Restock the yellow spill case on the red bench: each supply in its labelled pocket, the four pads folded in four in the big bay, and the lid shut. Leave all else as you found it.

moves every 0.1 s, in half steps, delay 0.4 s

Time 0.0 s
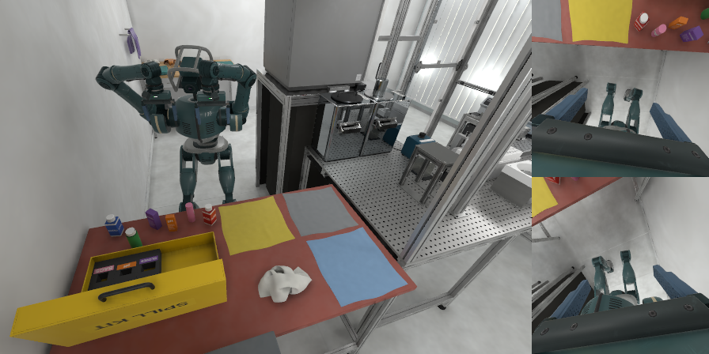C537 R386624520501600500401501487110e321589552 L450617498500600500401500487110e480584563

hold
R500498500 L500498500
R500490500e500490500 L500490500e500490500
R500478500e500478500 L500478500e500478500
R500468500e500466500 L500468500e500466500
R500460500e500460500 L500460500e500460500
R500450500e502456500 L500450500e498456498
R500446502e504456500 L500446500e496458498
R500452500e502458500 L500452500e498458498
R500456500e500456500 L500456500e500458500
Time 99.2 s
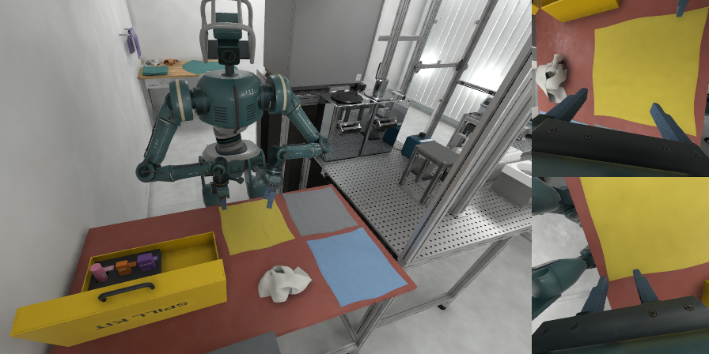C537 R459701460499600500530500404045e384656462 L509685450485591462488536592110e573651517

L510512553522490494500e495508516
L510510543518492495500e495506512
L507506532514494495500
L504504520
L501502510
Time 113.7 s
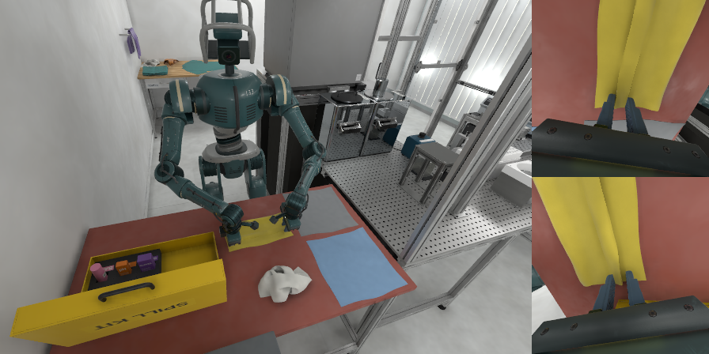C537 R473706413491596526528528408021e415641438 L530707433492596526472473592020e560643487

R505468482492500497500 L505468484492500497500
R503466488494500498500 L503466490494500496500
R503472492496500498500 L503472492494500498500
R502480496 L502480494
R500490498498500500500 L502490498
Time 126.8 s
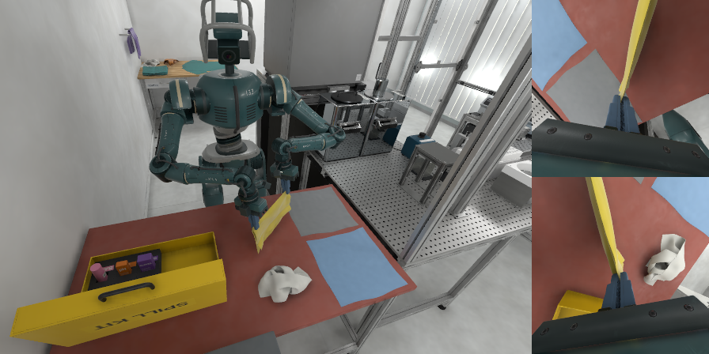C537 R497677405517598488582479447003e416629431 L530677457518598489418521553003e583631503

R470534521495500492500 L470532521495500492500
R468534521495500492500 L470534523495500492500
R468534521495500492500 L468534521495500492500
R470534521495500490500 L468534521495500490500
R470534521493498491500 L470534521493500491500
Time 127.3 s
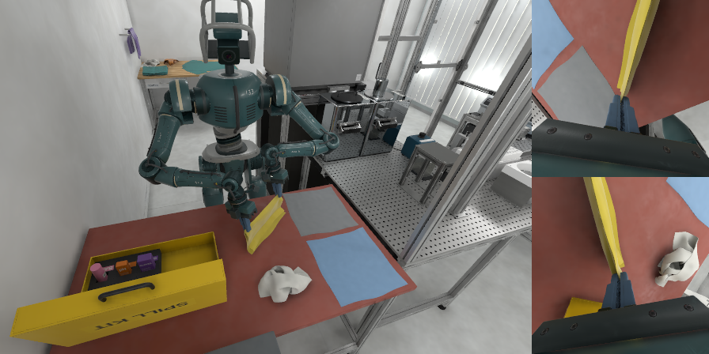C537 R489686410524596484580471448003e404635435 L522687462525596484420529552003e577638501

R470534521493498493500 L470534521493500493500
R470534521493500493500 L470534521495500492500
R469532519495500490500 L470532521495500490500
R467532519495500490500 L468532521495500490500
R469532519495500492500 L470532521495500492500
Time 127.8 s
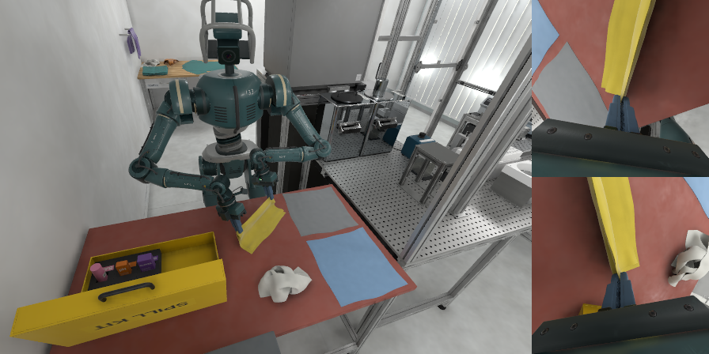C537 R481695416532593479578462450003e391640442 L514696467532593479422538550003e569646499

R473528518495500492500 L473528516495500492500e467518493
R477520514495500492500 L477520514496500494500
R483514509496500494500 L483512511496500494500
R489508509498500496500 L489508509498500496500
R494504504 L494506504
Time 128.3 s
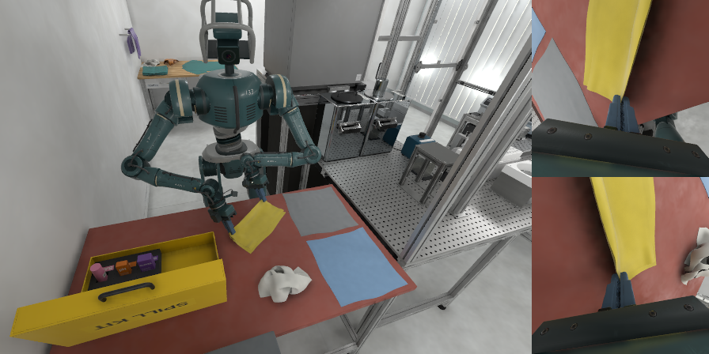C537 R473704421538589475575454452003e380642449 L506704473539589475426546549003e559653499

hold
hold
L500500500
R500500500498500500519 L500500500500500500519
hold
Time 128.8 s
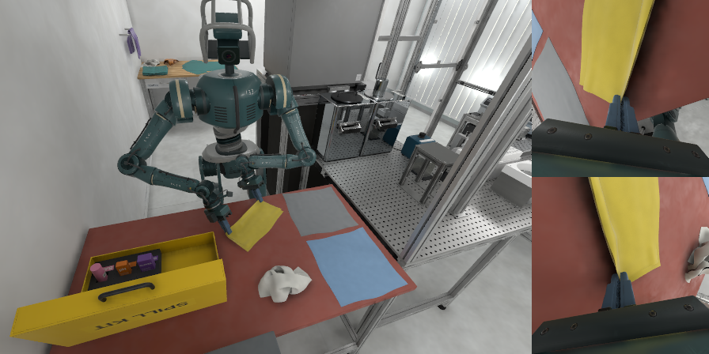C537 R469707423542587473573450453003e374643453 L502707475542587473427550547003e554656498

hold
hold
hold
hold
hold
hold
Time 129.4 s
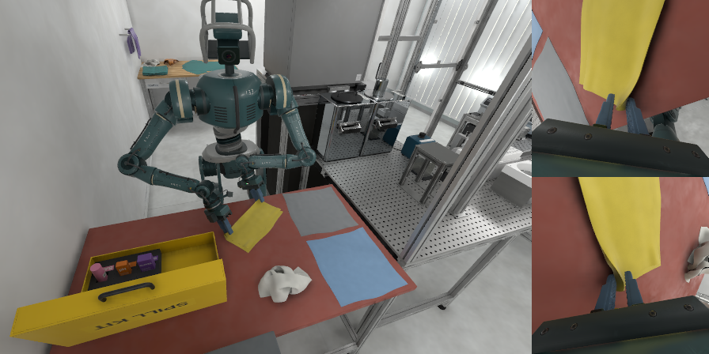C537 R469707423542587473573450453022e374643453 L502707475542587473427550547022e554656498

R496494502502500502500 L496492502502500502500
R492486505504500504503 L492486505502500504503
R489478507504500506500 L489480507502500506500e501492488
R487476509505500508500 L489476509505500508503e502482478
R485472509507502509500 L488470505507502509500e506482479
R487470511509504511503 L490470503509504511500e509486489
R491478515509512511500 L501478490511512509500e521482492
R497486514511520509500 L512486479511520509503e533472491
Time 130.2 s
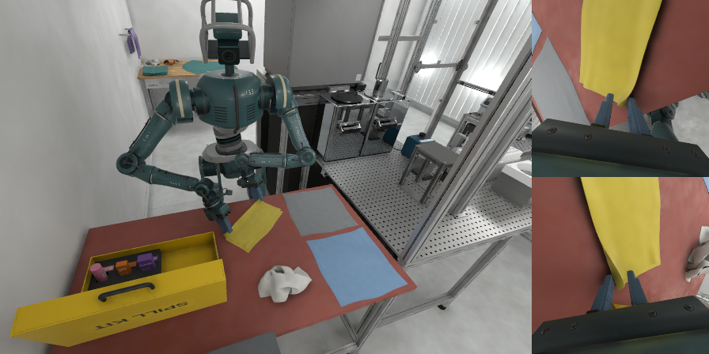C537 R468704424540588474574453452025e373641452 L501704476540588474426547548025e554655497

R501492514513526509500 L520492468511526509500
R505494512513528509504 L523494466513528509500
R505496514513528509500 L525496466513528509500
R505498514513528509500 L527496466513528509504
R505498514513528509500 L527496464513528507500
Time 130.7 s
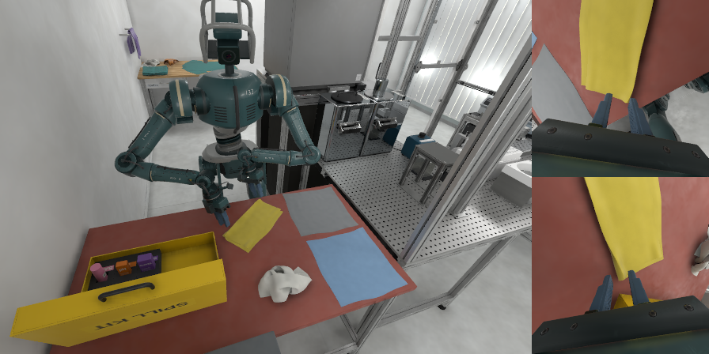C537 R465698428530593479573464443028e375640450 L500698474530593479427537558030e558650493

R505498514513528509503 L527496462513528507500
R505496514513528509500 L525496466513526509500
R505496514513528509500 L525496466511526509504
R505496516513526509500 L525496466511528509500
R505496516513526509504 L527496466513528509500
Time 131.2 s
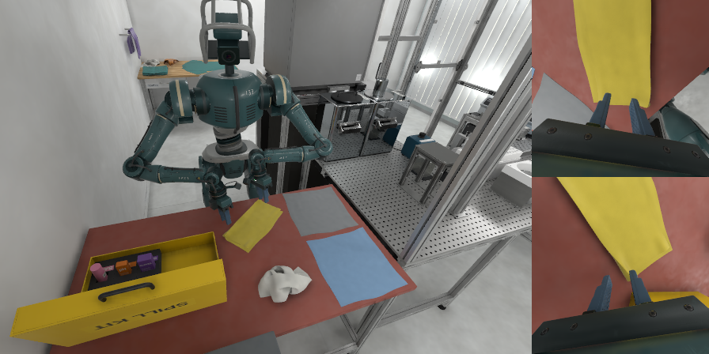C537 R466697431517597484558477422032e382643448 L507697465517597484442523578034e570640493

R505496516511528509500 L525494466513528509500
R507496515511528509500 L523496468511528507503
R509500515511528507500 L518498470510528505500
R511502515508530503503 L510500473508530505500
R515504515504530502500 L496504476504532504500
